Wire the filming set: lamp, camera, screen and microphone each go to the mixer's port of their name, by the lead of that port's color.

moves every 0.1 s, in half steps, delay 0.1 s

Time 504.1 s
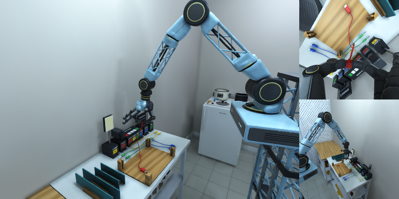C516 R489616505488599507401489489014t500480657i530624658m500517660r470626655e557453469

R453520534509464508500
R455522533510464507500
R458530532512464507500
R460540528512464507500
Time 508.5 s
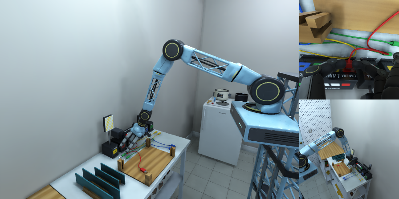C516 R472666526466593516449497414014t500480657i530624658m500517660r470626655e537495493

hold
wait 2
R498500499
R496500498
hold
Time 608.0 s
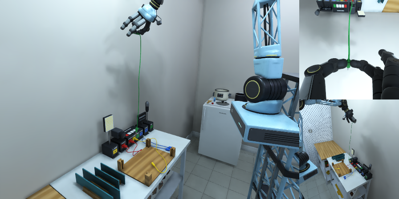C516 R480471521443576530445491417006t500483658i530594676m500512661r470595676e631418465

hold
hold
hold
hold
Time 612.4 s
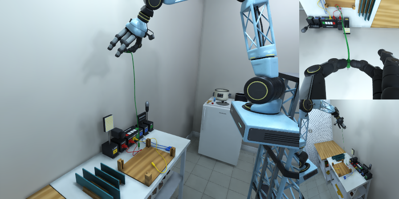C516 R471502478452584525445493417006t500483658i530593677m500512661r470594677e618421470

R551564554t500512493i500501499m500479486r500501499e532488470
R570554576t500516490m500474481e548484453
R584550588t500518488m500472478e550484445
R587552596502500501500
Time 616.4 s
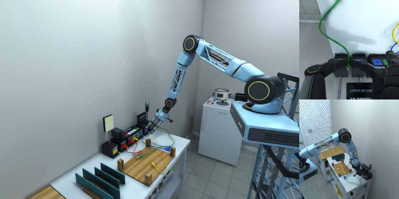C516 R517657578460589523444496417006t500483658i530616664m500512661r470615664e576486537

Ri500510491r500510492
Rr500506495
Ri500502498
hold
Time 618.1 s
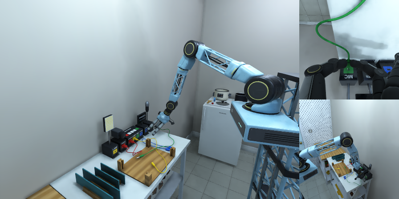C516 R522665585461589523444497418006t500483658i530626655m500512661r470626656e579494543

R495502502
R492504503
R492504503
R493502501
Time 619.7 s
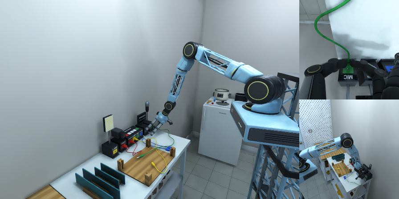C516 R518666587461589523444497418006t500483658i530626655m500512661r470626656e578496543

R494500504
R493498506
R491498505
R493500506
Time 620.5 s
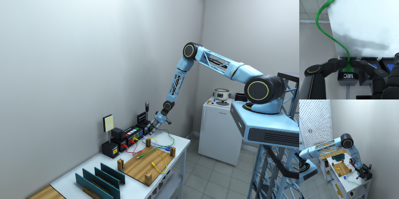C516 R516666588461589523444497417006t500483658i530626655m500512661r470626656e578497544

hold
hold
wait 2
R502496501
R500496504
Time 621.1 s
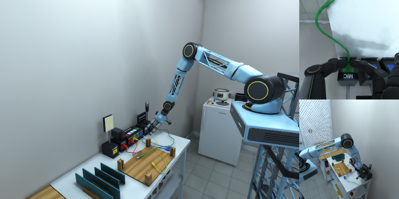C516 R516666588461589523444497417006t500483658i530626655m500512661r470626656e578497544

R498496506
R494496504
R489496504
R489498504500500500500
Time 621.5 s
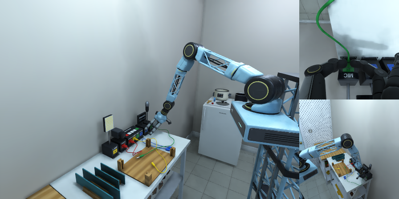C516 R516666589461589523444497417006t500483658i530626655m500512661r470626656e578497544

R491502505500496500500
R493504510500490500500
R493504512500488500500
R497502512500492500500
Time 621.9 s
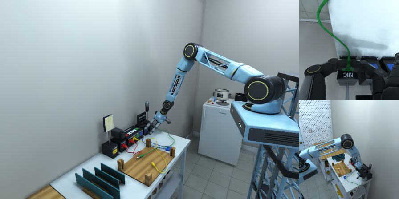C516 R515666589461589521447497415006t500483658i530626655m500512661r470626656e582499547

R495500511499496502500
R496498509
R496498509
R497498507
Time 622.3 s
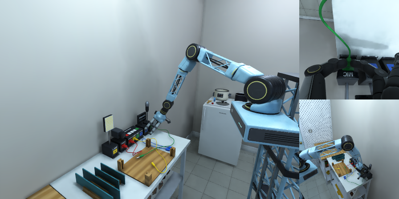C516 R514666590459589519450496414006t500483658i530626655m500513661r470626656e584500549

R498500506
R498502506
hold
hold
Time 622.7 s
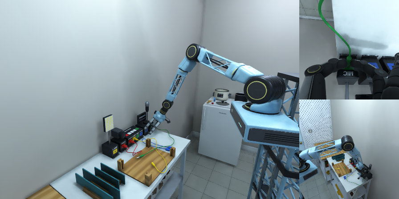C516 R513666591459589519450496414006t500483658i530626655m500513661r470626656e584500549

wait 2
Rt500507496m500487492
Rt500502499m500496498
R503502503t500499500m500501500
hold
Rt500498500m500501500
R502500501t500498500m500501500
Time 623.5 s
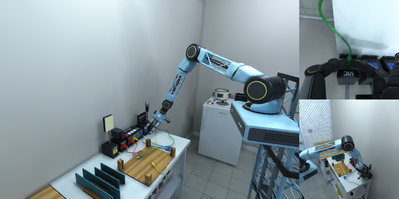C516 R513666591459589520450496414008t500483658i530626655m500514661r470626656e585500549

Rt500496500m500503500
Rt500496500m500504500
Rt500498500m500504500
Rt500499500
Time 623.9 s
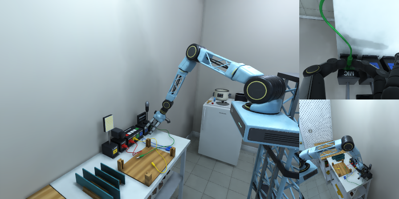C516 R513666591459589520450496414015t500479658i530626655m500518661r470626656e585500549

R501500498i500499501m500501499r500499500
R504502495m500500499r500499501
R509502493m500499499
R515502491t500501500
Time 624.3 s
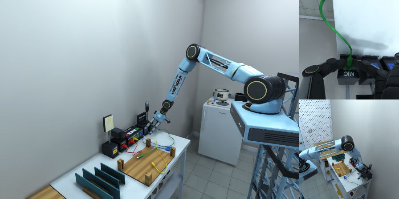C516 R514666591459589520450496414016t500479658i530625656m500519661r470625656e585500549

R518504488
R521504487
R522506485
R521506487
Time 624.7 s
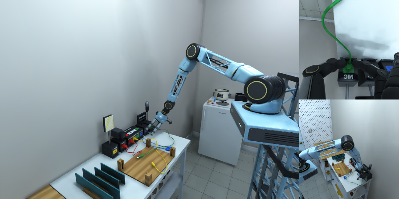C516 R518667588459589520450496414015t500480658i530625656m500518660r470625657e584498549

R515506489
R507504494
hold
hold
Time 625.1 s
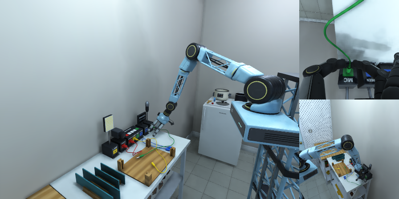C516 R521668586459589520450496414015t500480658i530625656m500518660r470625657e584498548

hold
Rt500503500m500496500
Rt500504500m500495500
Rt500504500m500495500
Rt500504500m500495500
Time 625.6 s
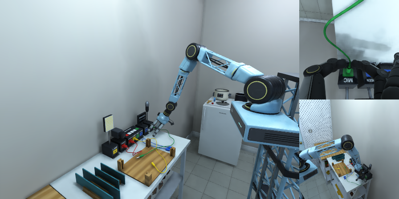C516 R520668586459589520450496414009t500482658i530625656m500515660r470625657e584498548

Rt500504500m500495499
Rm500494499
Rt500504500m500494500
Rt500504500
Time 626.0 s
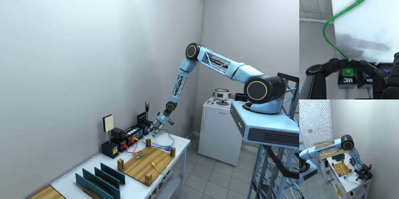C516 R520668586459589520450496414001t500486658i530625656m500510661r470625657e584498548

Rt500505500m500499499
Rt500505499
R500500500t500501499i500499501m500496498
Rt500508494i500495504m500482490r500496504
Rt500516488i500493506m500470479r500493506
Rt500520484i500493506m500466472r500493506
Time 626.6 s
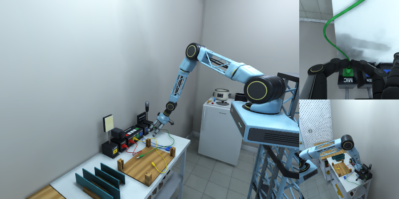C516 R520668586459589520450496414000t500489658i530623659m500508660r470623658e584498548

Rt500520485i500492506m500468474r500492506
Ri500492506r500492506
Ri500492506r500492506
Ri500492505r500492505
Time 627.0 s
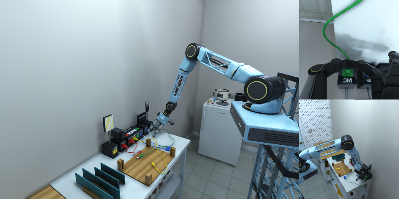C516 R520668586459589520450496414000t500490657i530613666m500507659r470614666e583498548

R498498504i500492505r500492505
R497498507i500492505r500492505
R493498510i500492505r500492505
R490496509i500492504
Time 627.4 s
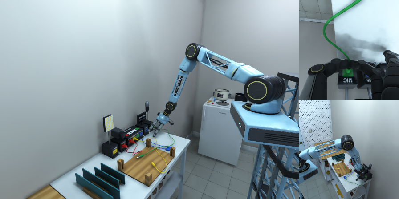C516 R520668587460589520450496414000t500491657i530604672m500507659r470604672e584499548

R486494507t500519486
R482496507m500468475r500499500
R480498511t500517488i500497501m500471478
R477500512t500515490i500499500m500473482
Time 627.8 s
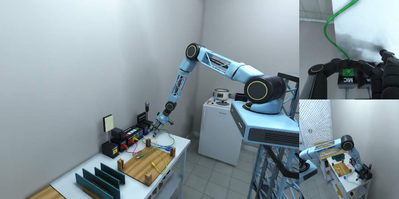C516 R519668587460589520450496414000t500491657i530597675m500507659r470599675e583499548

R478500515t500513491i500502499m500476484
R483500514t500511493i500505498m500479487r500501499
R486500513t500509494i500507497m500483490r500503498
R485498515t500508495i500507496m500484491r500506497
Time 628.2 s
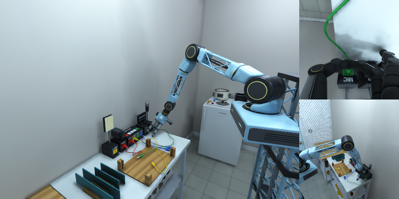C516 R517668588459589520450496414000t500490657i530599674m500507659r470600674e583500549

R485496515t500509495i500507496r500506496
R483494514t500509495m500482491r500505497
R481494514m500482490
R480494511t500510494m500481489
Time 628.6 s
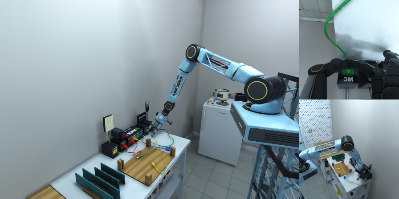C516 R517668588460589519450496414000t500490657i530606670m500508659r470606670e584500549

R480496511
R481496514t500508496m500484492
Rt500506497i500502499m500487494r500502499
Ri500503498m500486493
Rt500507496m500485493r500502499
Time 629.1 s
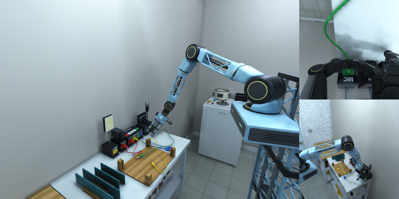C516 R517668588459589520450496414000t500490657i530609669m500508659r470609669e583500549

hold
Rt500508496m500484492
R487498510t500506496i500502499m500487493r500502499
R496498505t500498499i500508495m500498498r500508494
R499496502t500489502i500513491m500509501r500513490
Rt500487502i500512490m500513501r500513490
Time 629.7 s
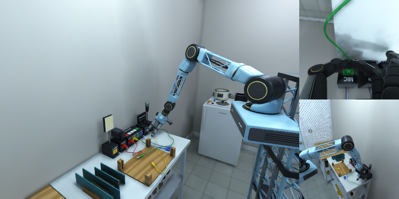C516 R517668588459589520450496414000t500489657i530615665m500509659r470614666e583500549

R497498501t500488501m500513501
Rt500494500i500504496m500508501
R501494498i500503497m500502501
R501480498i500503497
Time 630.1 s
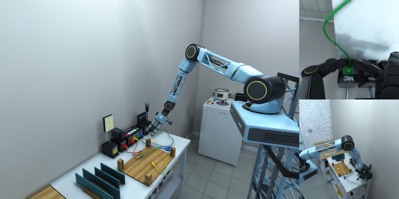C516 R517668589459589520450496414022t500477658i530620661m500522660r470625657e584499549

R503468497
R506458496i500503497
R509448493i500503497
R512440492i500506494
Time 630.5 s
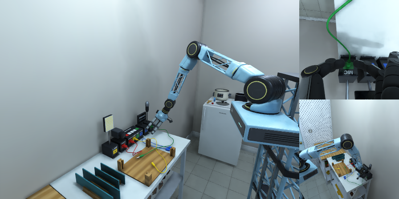C516 R518661588459589520450496414021t500477658i530618663m500521660r470625657e587492547

R510452491i500507494
R504478495
Ri500504497
R499502502i500503497
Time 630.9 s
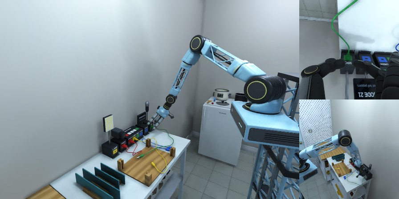C516 R520653587459589520450496414021t500477658i530623659m500521660r470625657e589486545

hold
hold
R491498470501496498500t500499500
R481496438500490496500
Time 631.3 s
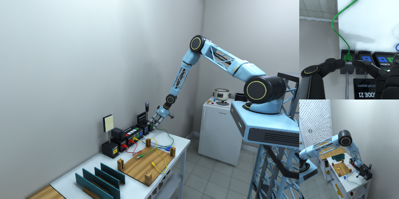C516 R520653587459589520450496414021t500477658i530625657m500521660r470625657e588486544

R470494409500480496500
R467494399499472493500
R468492397499466493500
R468492397499464493500
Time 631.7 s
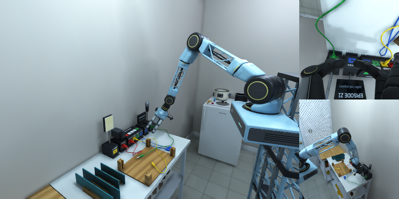C516 R514652568460591513464498407022t500476658i530625657m500521660r470625657e581481537

R469494400496462494500
R468494406496462494500
R472494412497462497500
R471494409496460498500
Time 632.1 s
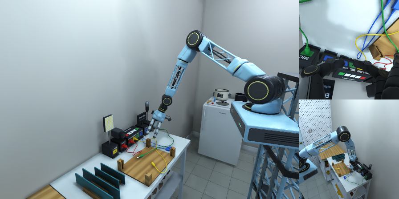C516 R507650547463593501491497400022t500476658i530625657m500521660r470625657e581481536

R471494409496460500500
R473494415496462500500
R472496414495462502500e518530529
R471496409495462502500e517536531
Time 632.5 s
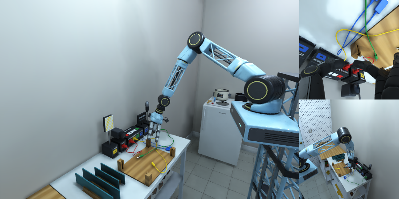C516 R502649528464593489520496402022t500476658i530625657m500521660r470625657e584485541

R471496405494462504500e513542532
R470496407495462507500e507546529
R470504402495462507500
R469516404495464507500
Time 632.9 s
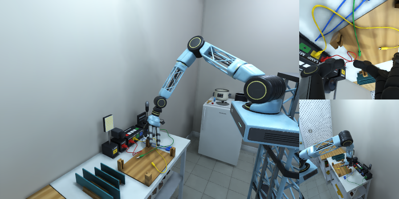C516 R496649507467591476546494411022t500476658i530625657m500521660r470625657e584493546

R475542426495468507500
R484566456495474507500
R494572482496484505500
R500562496497492503500
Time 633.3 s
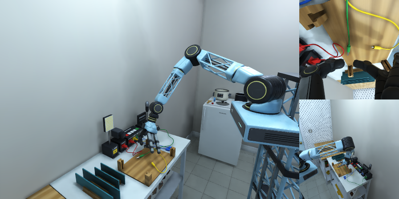C516 R491659494469589466565494424022t500476658i530625657m500521660r470625657e581511551

R503536499
hold
hold
hold
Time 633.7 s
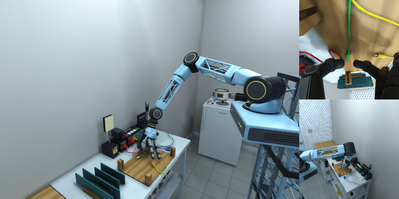C516 R492665493469588465566493425022t500476658i530625657m500521660r470625657e581516552

R500500500
R498504499
R497506501501500503500
R497508501
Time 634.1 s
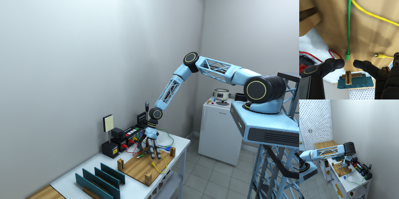C516 R491665493469588465566493425022t500476658i530625657m500521660r470625657e580516552

R497508501
R498510499500498500500
R497510501
R499508502
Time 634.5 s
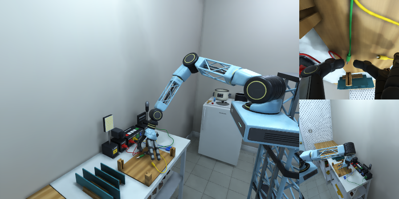C516 R491668493469588465567494426022t500476658i530625657m500521660r470625657e580519552

R499508502
R500510500
R500510500
R500510500
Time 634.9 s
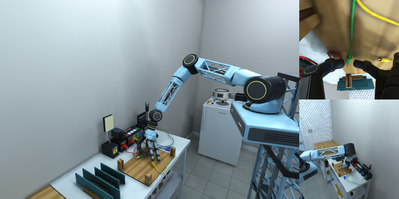C516 R491669494469588465567494426022t500476658i530625657m500521660r470625657e579520553

R500508500
R501508498
R500506500
R500506500
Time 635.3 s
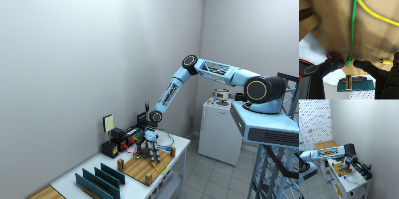C516 R491671494469588465567494426022t500476658i530625657m500521660r470625657e579521552

R500506500
R500506500
R500506500
R500506500t500500501m500501500
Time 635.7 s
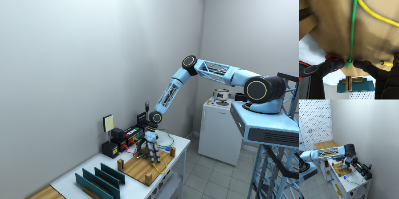C516 R491672494469588465567494426021t500476657i530625657m500521660r470625657e578522552

R500500500
Ri500499501
hold
hold
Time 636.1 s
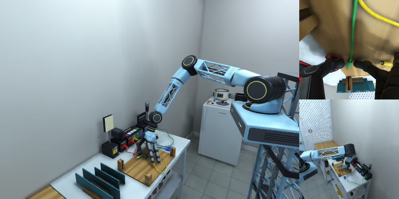C516 R491672494469588465567495426022t500476657i530625657m500522661r470625657e578522552

hold
Rt500500501
hold
hold
